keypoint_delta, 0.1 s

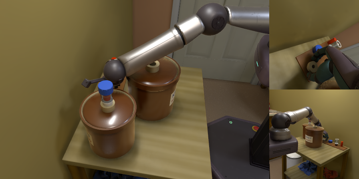R -103 637 666, 8 100 3, -34 0 94, 43, tips 15 17 125, 24 75 125, 6 75 125, -10 40 66, -21 39 60. Base. Camera 670, 0 68 74, 100 0 0

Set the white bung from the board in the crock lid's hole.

R500500500497500507502500493t500504500i500495500m500496500r500500500l500500500 B500500500
